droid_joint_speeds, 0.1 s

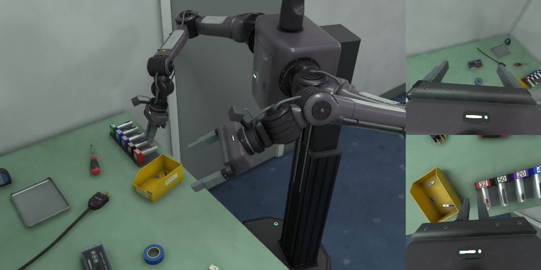R joints 82 48 -96 109 -65 -23 -47, 502 -150 128, 33 9 -94, 23 -97 -2, 17. L joints 83 126 -61 133 -42 14 -70, 429 419 447, 85 -16 -50, -13 -99 9, 110. Torso joints 779. Base. Camera 547 1085 1021, -16 -79 -59, -98 21 -2

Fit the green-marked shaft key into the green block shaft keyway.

[-0.02, -0.34, 0.09, 0.01, -0.17, -0.33, 1.02, 0.85, 0.00, 0.01, -0.01, 0.01, 0.00, 0.00, 0.00, 0.00, 0.002, 0.000, 0.000, 0.00]
